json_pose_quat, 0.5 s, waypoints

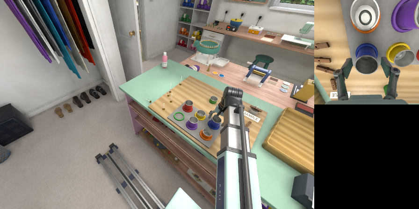R 603 264 76, 0 0 -100, 0 100 0, 76. Base. Camera 13 225 724, 49 47 -74, 69 -73 0
{"arm": {"position": [0.603, 0.264, 0.076], "rotation": [0.001, 0.000, -1.000, 0.001], "gripper": 0.076}, "base": [0.000, 0.000, 0.000]}

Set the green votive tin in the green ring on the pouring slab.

{"arm": {"position": [0.617, 0.271, 0.111], "rotation": [0.000, 0.000, -1.000, 0.000]}}
